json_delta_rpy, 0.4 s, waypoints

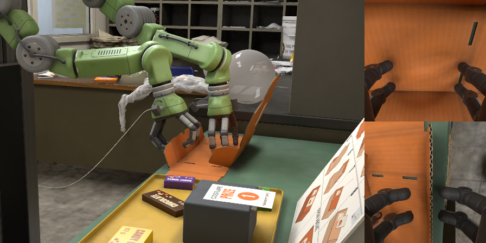R 554 -77 32, 31 0 -95, -95 -1 -31, 35, tips 18 -26 131, 18 25 130, -18 25 131, -18 -25 131. L 652 45 20, 17 0 -99, 0 100 -1, 93, tips 18 54 147, 18 -54 146, -18 -54 146, -18 54 147. Base. Camera 935 -1198 369, -31 93 -22, 95 32 3

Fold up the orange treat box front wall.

{"right": {"position": {"x": 0.3, "y": -0.8, "z": -12.3}, "rotation": {"roll": -0.1, "pitch": 2.8, "yaw": 0.2}, "grip": 0.18, "thumb": {"thumb_x": 0.0, "thumb_y": 4.8, "thumb_z": 0.0}, "index": {"index_x": 0.0, "index_y": -8.0, "index_z": 0.0}, "middle": {"middle_x": 0.0, "middle_y": -8.0, "middle_z": 0.0}, "ring": {"ring_x": 0.0, "ring_y": 8.0, "ring_z": 0.0}}, "left": {"position": {"x": -5.2, "y": 2.5, "z": -16.3}, "rotation": {"roll": 1.7, "pitch": -0.3, "yaw": 0.0}, "grip": 0.62, "thumb": {"thumb_x": -0.7, "thumb_y": -2.2, "thumb_z": 0.4}, "index": {"index_x": 0.0, "index_y": 3.0, "index_z": 1.8}, "middle": {"middle_x": 0.0, "middle_y": -0.5, "middle_z": -0.2}, "ring": {"ring_x": 0.0, "ring_y": -0.7, "ring_z": 0.0}}, "base": {"forward": 0.2, "left": 0.0, "turn_left": 0.0}}
